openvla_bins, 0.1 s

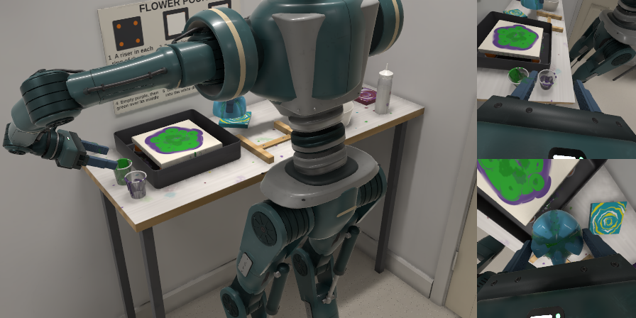R -27 -176 1511, -8 86 51, -2 -51 86, 97. L -324 -4 1227, 78 21 59, 46 45 -77, 72. Base. Camera 758, -3 -86 -51

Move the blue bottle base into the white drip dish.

148 123 135 128 131 130 220 139 126 113 128 128 128 166 128 128 128
